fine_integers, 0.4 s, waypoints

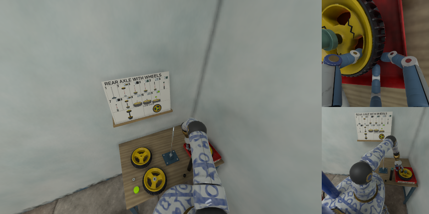R 587 -127 658, -15 -35 -92, 36 85 -38, 32, tips 0 -34 147, 16 11 144, -15 11 144. Base. Camera 26 151 1573, 78 0 -63, 0 -100 0
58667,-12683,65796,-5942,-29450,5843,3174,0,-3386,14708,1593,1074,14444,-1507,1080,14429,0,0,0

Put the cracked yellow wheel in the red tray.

58728,-12697,65173,-5932,-29467,5895,1670,0,-1732,14108,1196,431,14127,-1314,438,14216,27,-15,0
